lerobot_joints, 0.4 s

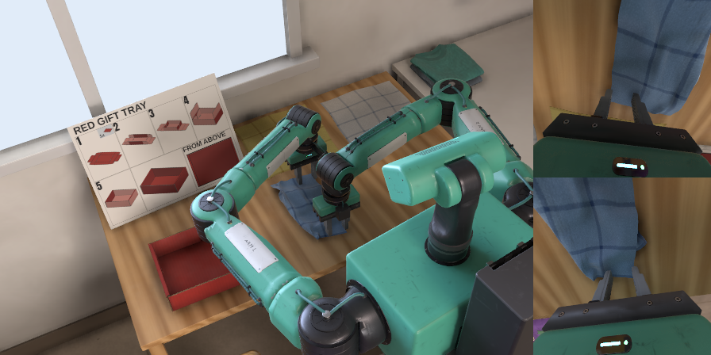R joints 88 22 -92 119 88 -88 104, 428 -14 778, -1 0 -100, -13 -99 0, 36. L joints 86 8 -89 76 86 -90 -118, 627 -51 776, 0 1 -100, 11 99 0, 36. Torso joints 452. Base. Camera -402 554 2040, 63 -29 -72, -51 -86 -9
{"right_j1.pos": 88.2, "right_j2.pos": 22.4, "right_j3.pos": -92.0, "right_j4.pos": 118.7, "right_j5.pos": 87.6, "right_j6.pos": -88.4, "right_j7.pos": 103.6, "right_grip.pos": 33, "left_j1.pos": 86.5, "left_j2.pos": 7.9, "left_j3.pos": -88.6, "left_j4.pos": 76.4, "left_j5.pos": 86.1, "left_j6.pos": -90.2, "left_j7.pos": -118.2, "left_grip.pos": 33, "t1.pos": 451.8, "forward.pos": 0.0, "left.pos": 0.0, "turn_left.pos": 0.0}

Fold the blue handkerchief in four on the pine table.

{"right_j1.pos": 87.7, "right_j2.pos": 22.3, "right_j3.pos": -92.4, "right_j4.pos": 118.5, "right_j5.pos": 87.0, "right_j6.pos": -88.0, "right_j7.pos": 103.5, "right_grip.pos": 33, "left_j1.pos": 86.0, "left_j2.pos": 7.9, "left_j3.pos": -88.8, "left_j4.pos": 76.3, "left_j5.pos": 85.7, "left_j6.pos": -89.9, "left_j7.pos": -118.2, "left_grip.pos": 33, "t1.pos": 451.8, "forward.pos": 0.0, "left.pos": 0.0, "turn_left.pos": 0.0}
